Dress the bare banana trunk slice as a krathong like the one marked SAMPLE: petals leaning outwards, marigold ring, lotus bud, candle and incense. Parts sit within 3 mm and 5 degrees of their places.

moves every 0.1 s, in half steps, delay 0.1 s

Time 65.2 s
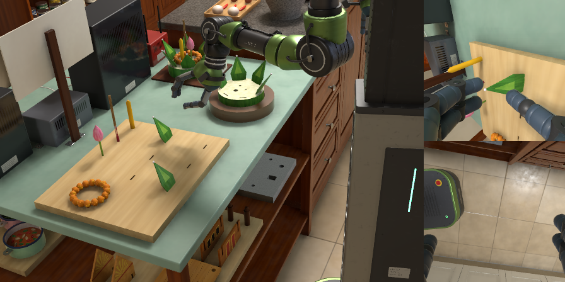C533 R609678655500600500521500598126t500425646i512574647m488574647e635598593 L464691599427568509561570463026t500522646i512479647m488479647e554633539

L481504438521384519500
L479502437521384519500
L477500436521384519500
L477502436519384518500
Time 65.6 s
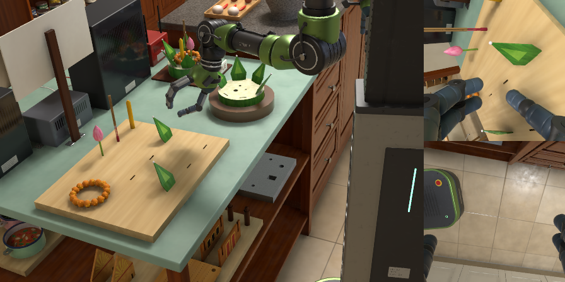C533 R609678655500600500521500598126t500425646i512574647m488574647e635598593 L460692588428561466560579514026t500522646i512479647m488479647e550633542

L475502435519384518500
L474500437519384518500
L473500436518386520500
L474500434518386520500
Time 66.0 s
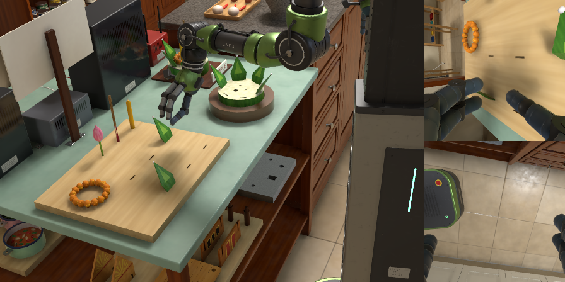C533 R609678655500600500521500598126t500425646i512574647m488574647e636598593 L455693575461561431522579557026t500522646i512479647m488479647e540633551

L473500431518386520500
L471500430520384521500
L472500428520384521500
L473502427519386518500
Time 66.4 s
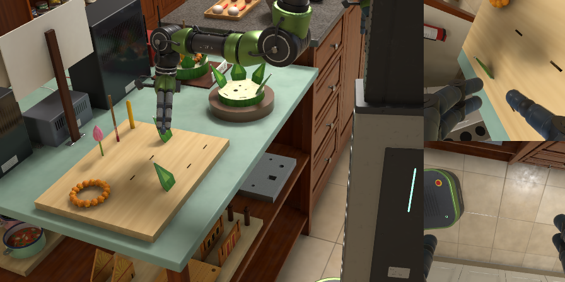C533 R609678655500600500521500598126t500425646i512574647m488574647e636598593 L452693565499566425477573564026t500522646i512479647m488479647e533632554

L474504422519390518500
L474508418516404516500
L473514415513424514500
L482522427508450509500
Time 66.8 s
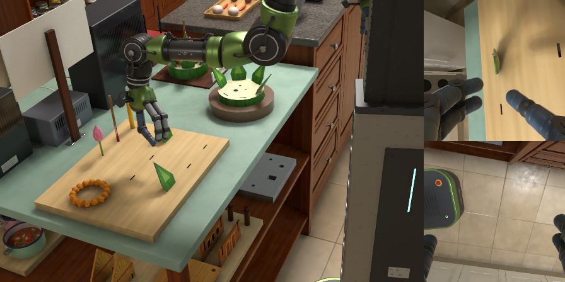C533 R609678655500600500521500598126t500425646i512574647m488574647e636598593 L448694553534575443436563544026t500522646i512479647m488479647e523630553

L492528447
L499526469501490503500
hold
hold
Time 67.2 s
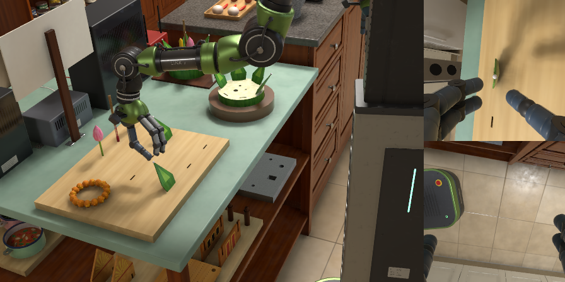C533 R609678655500600500521500598126t500425646i512574647m488574647e636598593 L446699545540577451427560534026t500522646i512479647m488479647e520629550

hold
hold
L508514486t500495500i500505500m500505500
L516528477500502500500t500496499i500503499m500503499
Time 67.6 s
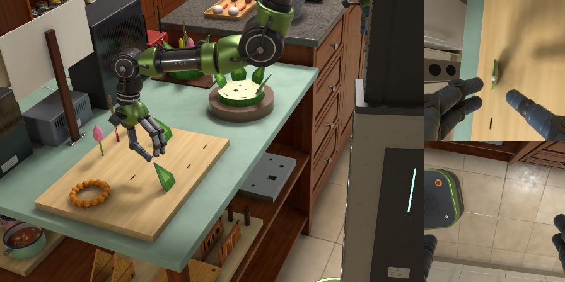C533 R609678655500600500521500598126t500425646i512574647m488574647e636598593 L446699544540577451427560534026t500522646i512479647m488479647e520629550

L524546467t500496500i500504500m500503500
L528554463499502502500t500496499i500503499m500503499
L530552464t500492497i500506498m500506498
L525544468t500498500i500502500m500502500
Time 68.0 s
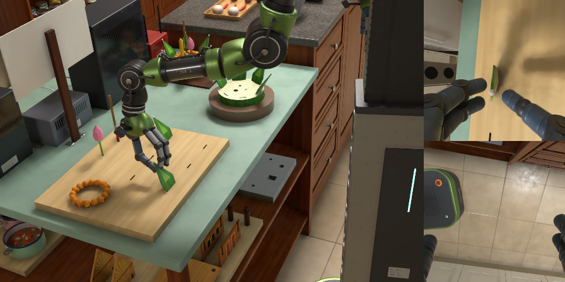C533 R609678655500600500521500598126t500425646i512574647m488574647e636598593 L449707539540577450427560534016t500517645i512484646m488483646e522629549

L517526480t500495498i500504499m500504499
Lt500504502i500498501m500498501
Lm500499501
L502500497t500499502i500502501m500502501
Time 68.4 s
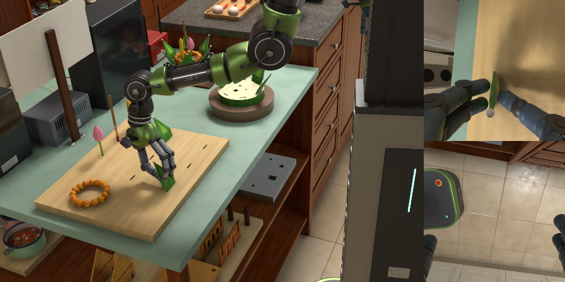C533 R609678655500600500521500598126t500425646i512574647m488574647e636598593 L452712536539577450427559534011t500514644i512486646m488486646e524630548

Lm500504501
Lt500495500i500504500m500505500
Lt500494500i500505500m500505500
Lt500494500i500505500m500506500
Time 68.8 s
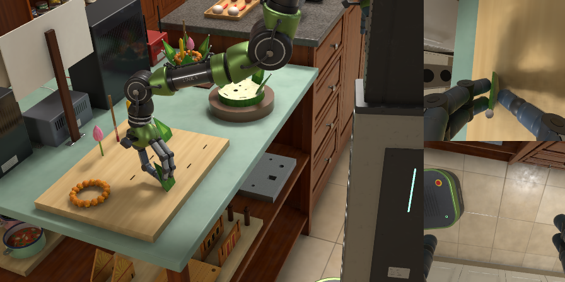C533 R609678655500600500521500598126t500425646i512574647m488574647e636598593 L452712536539577450427559534006t500512646i512488647m488489647e524630548

Lt500498499i500501499m500502499
Lt500494497i500504498m500505498
Lt500489494i500508496m500509495
L501498498t500487493i500510496m500511495
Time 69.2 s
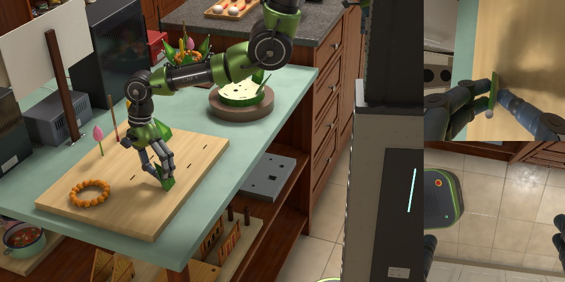C533 R609678655500600500521500598126t500425646i512574647m488574647e636598593 L452712536539577450427559534004t500511646i512489647m488489647e524630548

L501492498
L501482498t500488494i500510496
L501472498
L501466498
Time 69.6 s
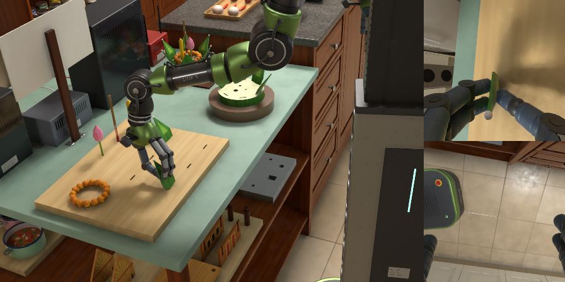C533 R609678655500600500521500598126t500425646i512574647m488574647e636598593 L452710536539577450427559534003t500510645i512489646m488490647e524630548

L501464498
L501468498
hold
hold
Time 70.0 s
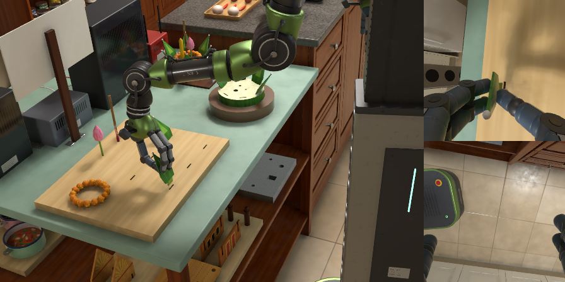C533 R609678655500600500521500598126t500425646i512574647m488574647e636598593 L452705536539577450427559535003t500510645i512489646m488490647e526631548

hold
hold
L505488507501502498500
L510480519501506498500
L521480544499522495500
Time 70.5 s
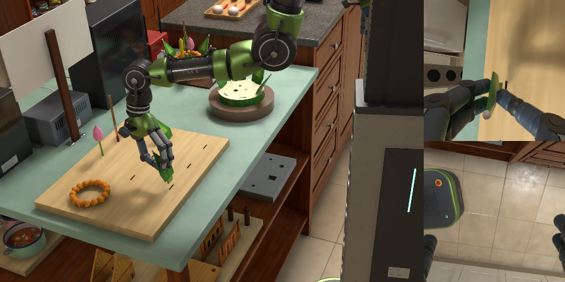C533 R609678655500600500521500598126t500425646i512574647m488574647e636598593 L452704537539577450428560535003t500510645i512489646m488490647e526631548

L528486567496542491500
L535490583495568485500
L538494587495590481500
L541496584494602478500
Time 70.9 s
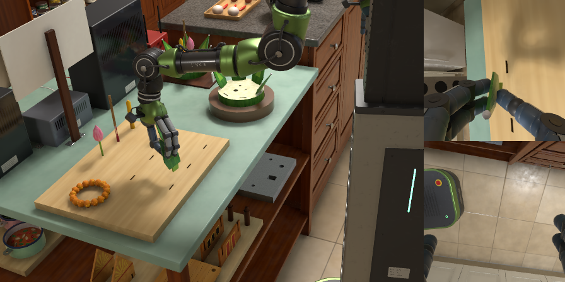C533 R609678655500600500521500598126t500425646i512574647m488574647e636598593 L457701550525573437448565555003t500510645i512489646m488490647e533632550

L543496581496608479500
L547496578496610479500
L548496577498612480500
L550494573498612480500
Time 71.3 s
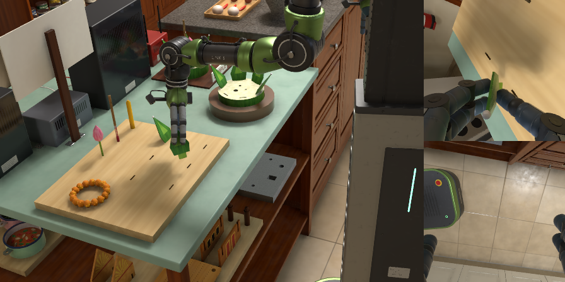C533 R609678655500600500521500598126t500425646i512574647m488574647e636598593 L463700563489570429498571571003t500510645i512489646m488490647e543633547

L551494571499612481500
L553492568498612483500
L554492566500612484500
L552490565502612485500
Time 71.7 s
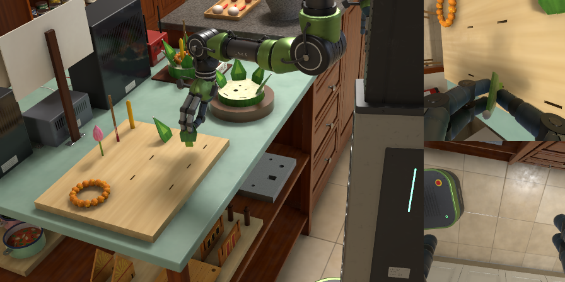C533 R609678655500600500521500598126t500425646i512574647m488574647e636598593 L470700574459572444542570558003t500510645i512489646m488490647e551633542

L553490563503612483500
L552490562505612484500
L552490562505612484500
L552490562506614485500
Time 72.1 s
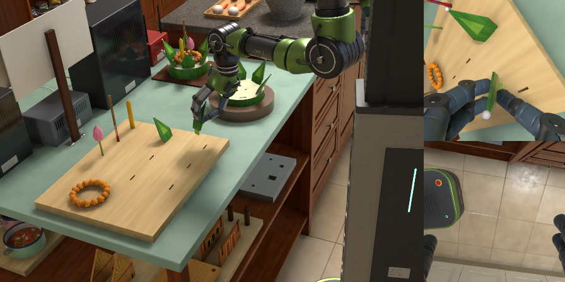C533 R609678655500600500521500598126t500425646i512574647m488574647e635598593 L478698586440577479575564519003t500510645i512489646m488490647e558632534

L550488561506614485500
L550488561509614484500
L548486560511612485500
L548484560511612485500t500489495i500511495m500512495
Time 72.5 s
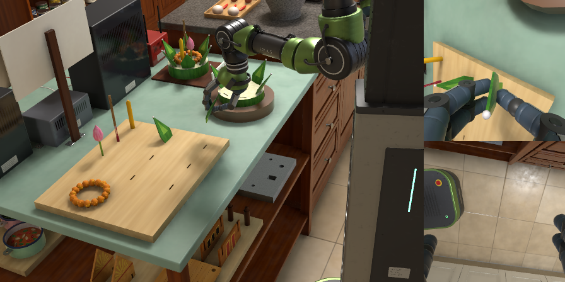C533 R609678655500600500521500598126t500425646i512574647m488574647e635598593 L488697599450582526574557464003t500510645i512489646m488490647e563631530

L549484559513614486500
L549484559514614485500
L549484559515612483500
L551484560516608484500
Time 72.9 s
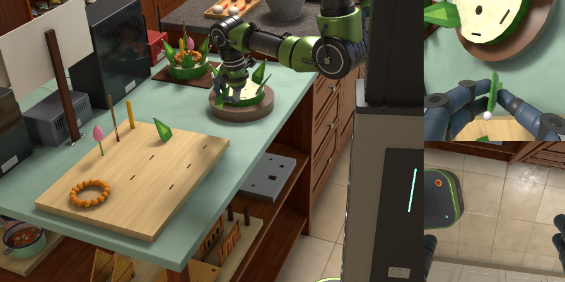C533 R609678655500600500521500598126t500425646i512574647m488574647e635598593 L496694609479583552548555432003t500510645i512490646m488490647e562631532

L550484561515602486500
L553490561513580489500
L550496557509556492500
L539510541505532496500
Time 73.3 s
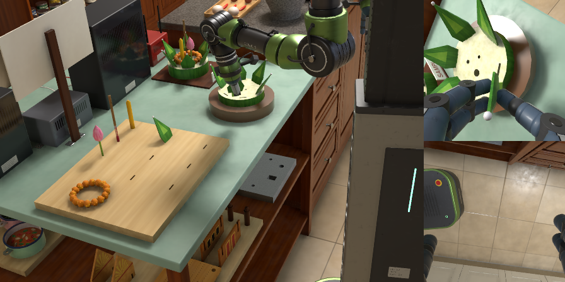C533 R609678655500600500521500598126t500425646i512574647m488574647e635598593 L505693620517578560511559420003t500510645i512490646m488490647e554633538

L525520524
L513518510
hold
hold
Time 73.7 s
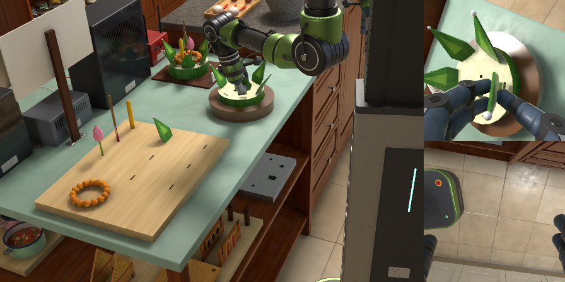C533 R609678655500600500521500598126t500425646i512574647m488574647e636598593 L509695624524577559504560420003t500510645i512490646m488490647e552633540

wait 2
L501500498
L500504500500498500500
L500508500
L500512500
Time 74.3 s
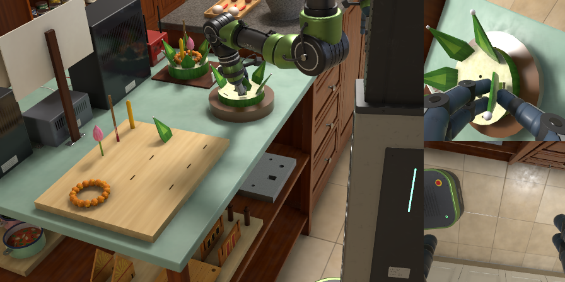C533 R609678655500600500521500598126t500425646i512574647m488574647e635598593 L509696624524577559505560420003t500510645i512490646m488490647e551633541

L501512498
L501514498
L502514497
L501512498
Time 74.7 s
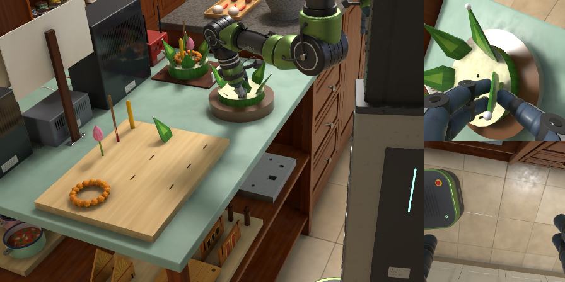C533 R609678655500600500521500598126t500425646i512574647m488574647e635598593 L509698625524577559505560420003t500510645i512490646m488490647e551633541

L501512498
L501512498
L502512497
hold
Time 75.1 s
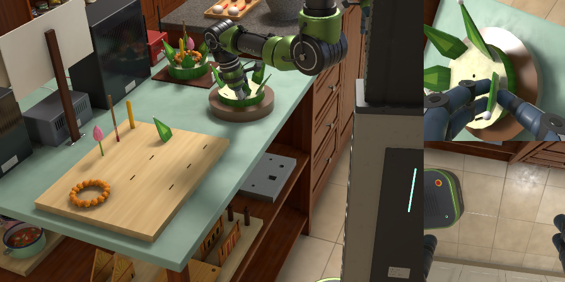C533 R609678655500600500521500598126t500425646i512574647m488574647e636598593 L509701625524577559505560420003t500510645i512490646m488490647e551633541

hold
hold
Lt500494498i500505498m500507497
Lt500499500i500501500m500501500
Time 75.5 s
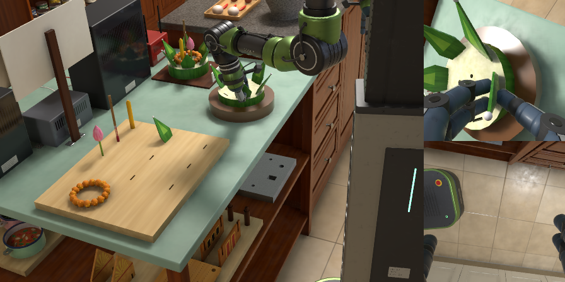C533 R609678655500600500521500598126t500425646i512574647m488574647e636598593 L509702624524577559505560420004t500510645i512489646m488490647e551633541

Lt500501500i500499500m500499500
Lt500503500i500497500m500497500
Lt500504500i500496500m500496500
Lt500504500
Lt500503500m500497500
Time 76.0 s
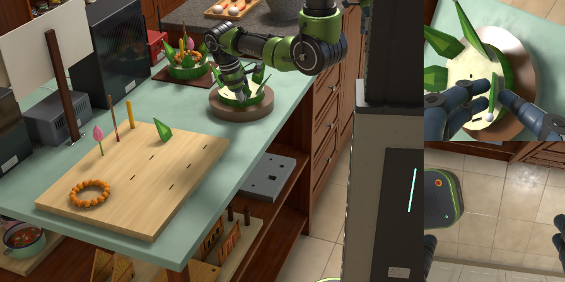C533 R609678655500600500521500598126t500425646i512574647m488574647e635598593 L509702625524577559505560420011t500514645i512486646m488486647e551633541

Lt500502500
Lt500502500
hold
L498490492t500506500i500494500m500494500
L493474480
L481458466499502502500m500495500
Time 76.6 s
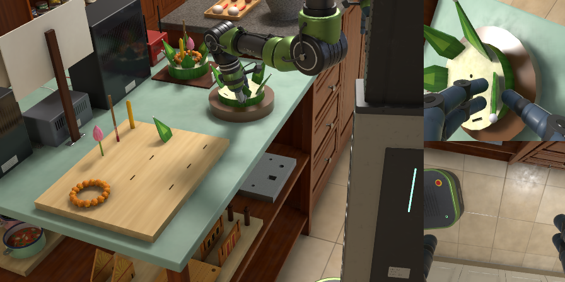C533 R609678655500600500521500598126t500425646i512574647m488574647e636598593 L509701624524577559505560420017t500518645i512484646m488484647e551633541

L464446454501508503500
L445448452500526507500
L427458455505550512500
L410472464503576518500
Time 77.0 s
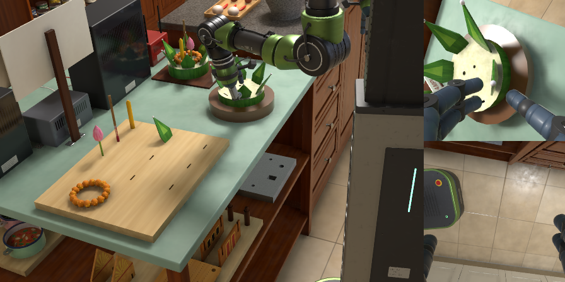C533 R609678655500600500521500598126t500425646i512574647m488574647e635598593 L504694618525577558500560420026t500522645i512479646m488479647e552633541

L398484468501594519500
L390492475495604520500
L388498479491608520500
L388502481484610519500
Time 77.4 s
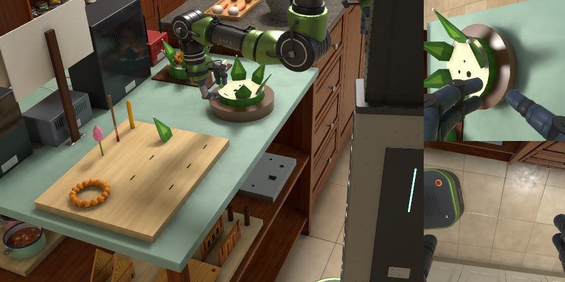C533 R609678655500600500521500598126t500425646i512574647m488574647e635598593 L488691613543580542458559431026t500522645i512479646m488479647e541633550

L392504483479610516500
L393504484474610513500
L397504486471610511500
L399504487467608509500
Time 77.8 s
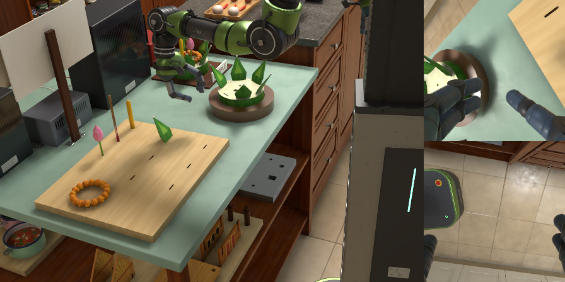C533 R609678655500600500521500598126t500425646i512574647m488574647e636598593 L469692609551586504419549467026t500522645i512479646m488479647e525629562

L403508488464604507500
L410512487463594504500
L418516485468574502500
L436522483478552501500
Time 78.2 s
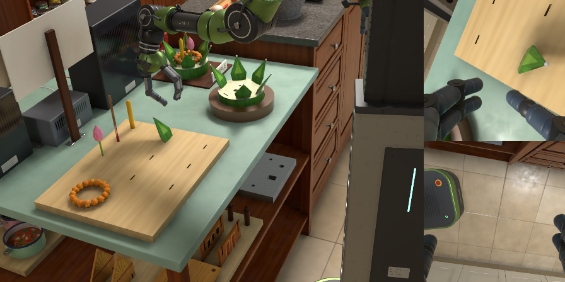C533 R609678656500600500521500598126t500425646i512574647m488574647e636598592 L452694606537584459411544510026t500522645i512479646m488479647e513622573

L458530485488528500500
L480528486
L492518491499504502500
hold
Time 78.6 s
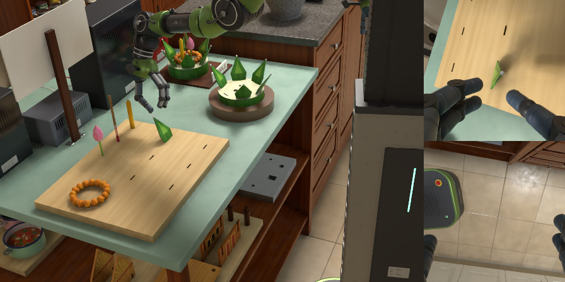C533 R609678655500600500521500598126t500425646i512574647m488574647e636598592 L443698604526578443415546525026t500522645i512479646m488479647e507617579

hold
hold
L510512487t500497500i500503500m500504500
L516528477t500495500i500505500m500506500
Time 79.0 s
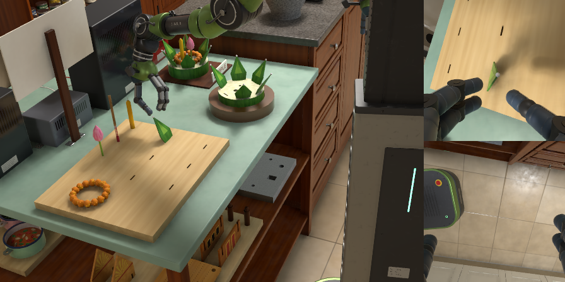C533 R609678655500600500521500598126t500425646i512574647m488574647e636598592 L442699604525579443415546526026t500522645i512479646m488479647e506617579

L521546464500502500500
L522552457t500498500i500501500m500502500
L522552457t500494498i500504499m500505498
L517544463t500499500i500501500m500501500
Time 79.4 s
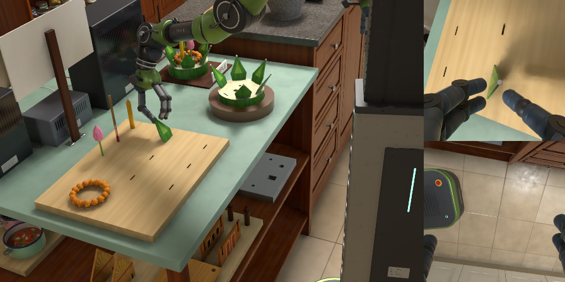C533 R609678655500600500521500598126t500425646i512574647m488574647e636598592 L445707598525579443415546527017t500518645i512483646m488484647e509619575

L511528477
hold
Lm500499500
Lt500496500i500504500m500505500
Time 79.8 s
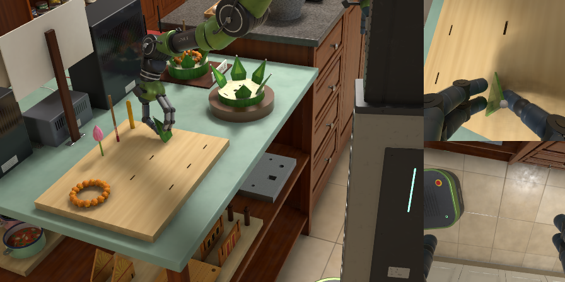C533 R609678655500600500521500598126t500425646i512574647m488574647e636598592 L447712595524579443415546527014t500516645i512484646m488485647e509620574

hold
Lt500495500i500505500m500505500
Lt500495500i500505500m500501499
Lt500501500i500505500m500500499
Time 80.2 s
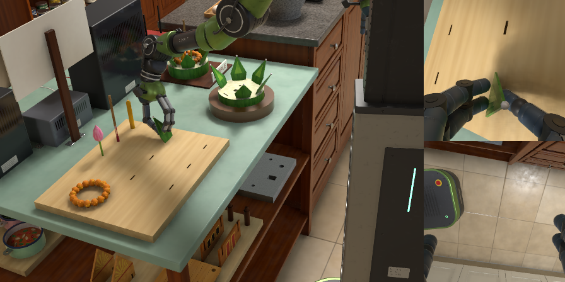C533 R609678655500600500521500598126t500425646i512574647m488574647e636598592 L447712595524579443415546527008t500513645i512487646m488487647e509620574

Lt500501500i500505500
Lt500499500i500501500m500502500
Lt500493497i500503498m500505498
Lt500488496i500506497m500509497
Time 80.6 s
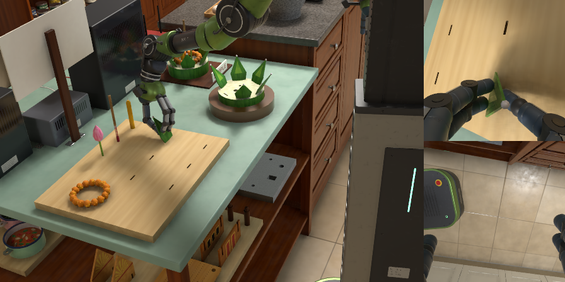C533 R609678655500600500521500598126t500425646i512574647m488574647e636598592 L447712595524579443415546527007t500513646i512491647m488487647e509620574

Lt500486494i500509496m500511496
L502496497i500509496m500511496
L502490497t500489495
L502482497
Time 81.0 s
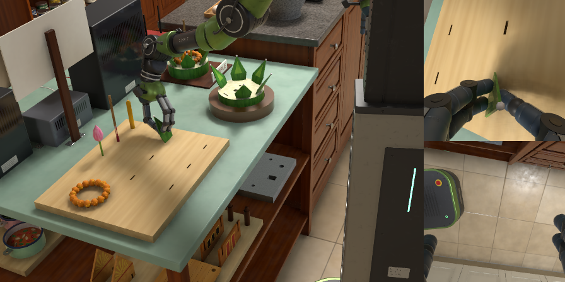C533 R609678655500600500521500598126t500425646i512574647m488574647e636598592 L447712595524579443415546527003t500510645i512491646m488488647e510620574

L501472498
L501464498
L501464498
L502468497
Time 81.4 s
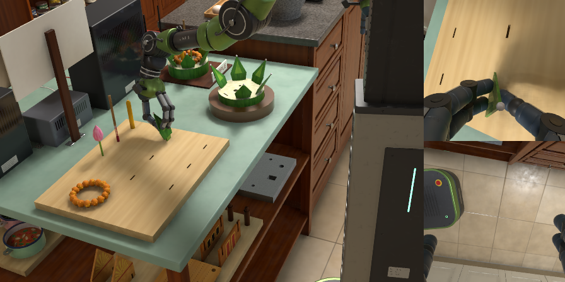C533 R609678655500600500521500598126t500425646i512574647m488574647e636598592 L447708595524579443415546527003t500510645i512491646m488488647e511621573

L502478497
hold
hold
hold
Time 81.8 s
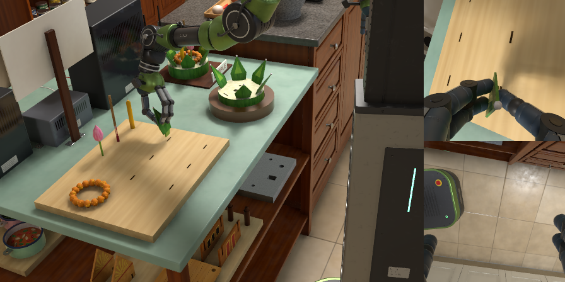C533 R609678655500600500521500598126t500425646i512574647m488574647e636598592 L447704594524579443415545527003t500510645i512491646m488488647e513623571

L509488505
L519478516502496501500
L542470536505478499500
L565466556510458494500
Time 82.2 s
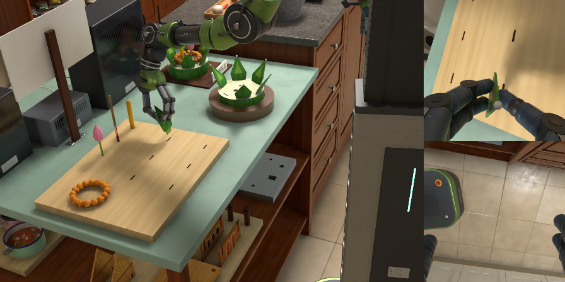C533 R609678655500600500521500598126t500425646i512574647m488574647e636598592 L449702596525579444415545526003t500510645i512491646m488488647e514623571

L586466575511436493500
L598466587512422491500
L607468595508414491500
L610468597502410492500
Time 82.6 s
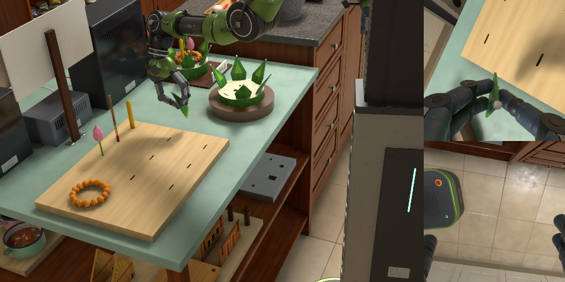C533 R609678655500600500521500598126t500425646i512574647m488574647e636598592 L463697609545581462412548497003t500510645i512491646m488488647e516623573

L610470597495412493500
L608474593491418495500
L596484581490434497500
L581494568490452497500
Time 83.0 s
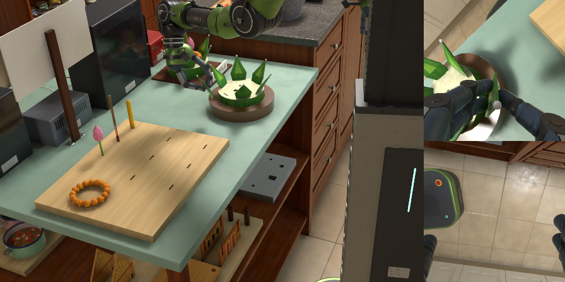C533 R609678655500600500521500598126t500425646i512574647m488574647e636598592 L482693626560579487425549456003t500510645i512491646m488488647e518622577

L556510547494472499500
L533520526
L516518509m500511495
L506508501
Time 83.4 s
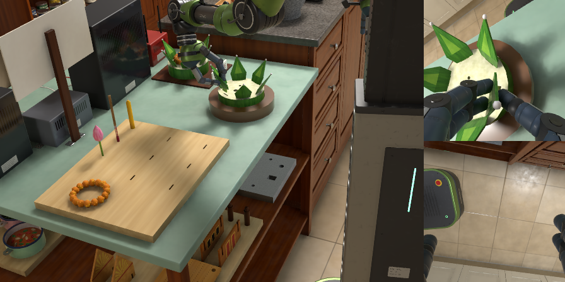C533 R609678656500600500521500598126t500425646i512574647m488574647e636598592 L491695634562578494433548443003t500510645i512491646m488488647e520622581

hold
hold
hold
L501502498501502498500
L501508498
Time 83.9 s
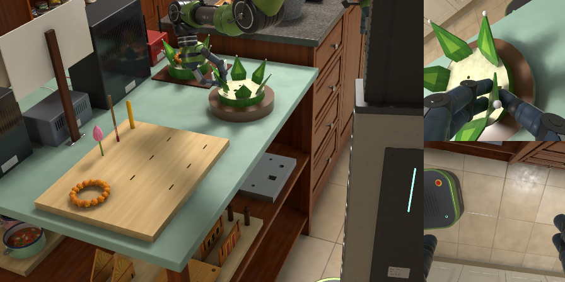C533 R609678655500600500521500598126t500425646i512574647m488574647e636598592 L491696634562578494434548442003t500510645i512491646m488488646e520621581

L501510498499502497500
L501512498
L502512497
L502512497
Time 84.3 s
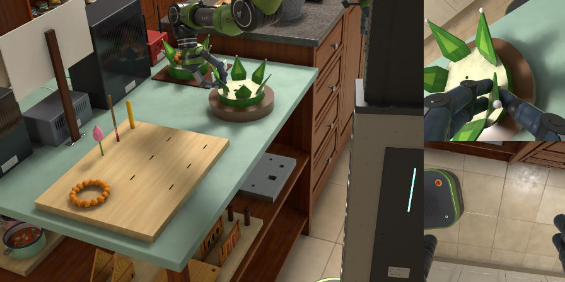C533 R609678655500600500521500598126t500425646i512574647m488574647e636598592 L491697634563577493434549443003t500510645i512491646m488488646e518620582

L502512497502500501500
L501512498
L501512498
L501512498
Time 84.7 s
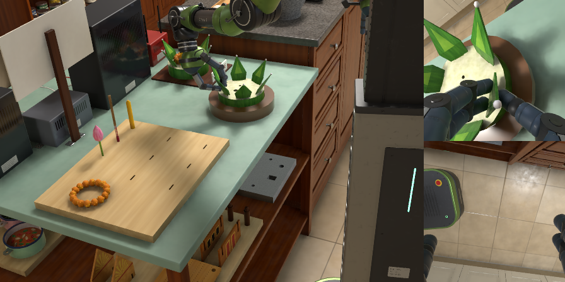C533 R609678655500600500521500598126t500425646i512574647m488574647e636598592 L491700634563577493434549443003t500510645i512491646m488488646e518620583

hold
hold
hold
Lt500492497i500507497m500509497
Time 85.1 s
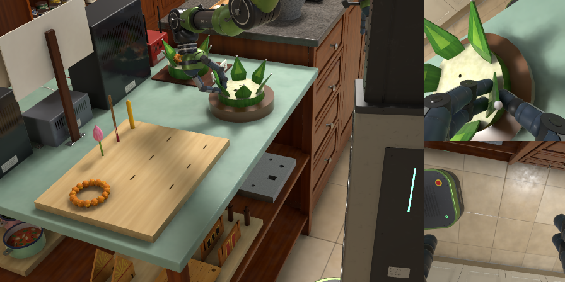C533 R609678655500600500521500598126t500425646i512574647m488574647e636598592 L491701634563577493434549443003t500510645i512491646m488488646e517619583

Lt500497499i500502499m500503499
Lt500501500i500499500m500499500
Lt500502500i500498500m500498500
Lt500504500i500497500m500497500
Lt500504500i500496500m500496500
Li500497500
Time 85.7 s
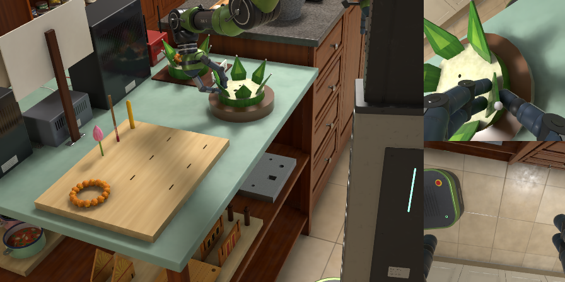C533 R609678655500600500521500598126t500425646i512574647m488574647e636598592 L491702634563577493434549443008t500512645i512489646m488486647e517620583

Lt500503500i500497500m500499500
L499494497t500505500i500495500m500498500
L489480498t500511500i500489500m500492500
L472462500
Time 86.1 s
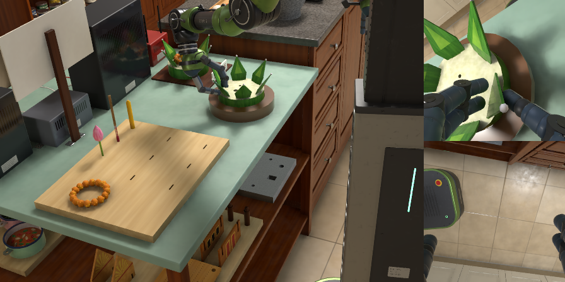C533 R609678655500600500521500598126t500425646i512574647m488574647e636598592 L491701634563577493434549443017t500517645i512484646m488483647e518620583

L448436498
L426418492
L414414478501500503500
L409424458499500506500
